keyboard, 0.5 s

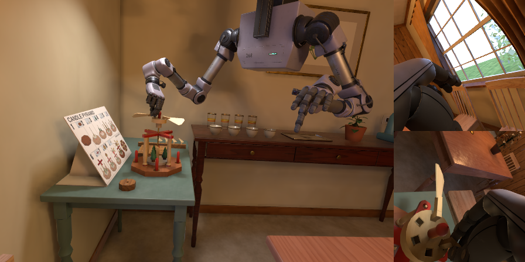R -192 136 993, -23 97 -12, 63 5 -78, 4, tips 15 37 124, 21 56 125, 5 56 125, -12 43 56, -28 39 51. L 281 64 582, -46 79 -40, 39 58 71, 96, tips 15 12 123, 26 -105 124, 5 -106 125, -16 -106 122, -40 -102 103. Base. Camera 406, 2 20 98, 100 -7 0

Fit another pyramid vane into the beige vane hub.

R> a1 f7 w1 x4
